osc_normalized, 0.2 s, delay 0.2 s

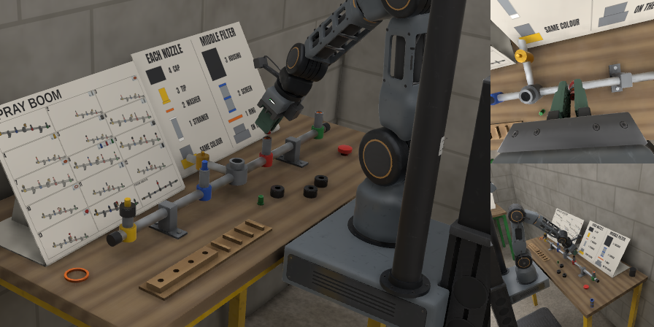R 420 -80 132, 49 0 -87, 0 -100 0, 11. Base. Camera -529 1365 798, 52 -75 -41, -81 -59 5

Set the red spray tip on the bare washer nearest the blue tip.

[-0.004, 0.000, -0.026, 0.000, 0.000, 0.000, 0.83, 0.000, 0.000, 0.000]
